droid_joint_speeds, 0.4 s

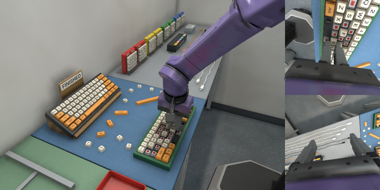R joints 145 31 70 114 105 101 -139, 354 -58 1146, 0 0 -100, 0 100 0, 94. L joints 161 50 -19 119 -38 -42 -68, 382 397 865, 2 -18 -98, 99 11 0, 14. Torso joints 742. Camera 196 877 1320, 45 -69 -56, -84 -54 0

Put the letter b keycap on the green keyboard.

[0.00, -0.01, 0.00, -0.01, 0.00, 0.00, 0.00, 0.00, 0.00, 0.01, 0.00, -0.01, 0.00, 0.00, 0.00, 0.76, 0.000]
